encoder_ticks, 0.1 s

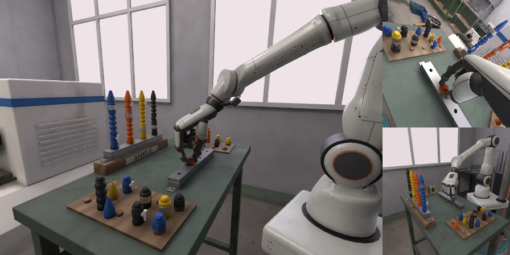R joints -15 -14 132 26 43 -74, 444 204 873, 0 0 -100, 61 80 0, 0, tips 5 54 176, 37 81 177, 10 63 99, -14 58 88, -31 57 80. Torso joints 352. Base. Camera -11 609 1108, 73 -65 -20, -66 -75 1
1879,1887,3555,2347,2540,1200,0,5,54,176,37,81,177,10,63,99,-14,58,88,-31,57,80,352,0,0,2048

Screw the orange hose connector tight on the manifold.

1881,1888,3556,2352,2539,1196,0,18,61,175,31,73,174,10,62,98,-14,58,87,-31,57,80,352,0,0,2048
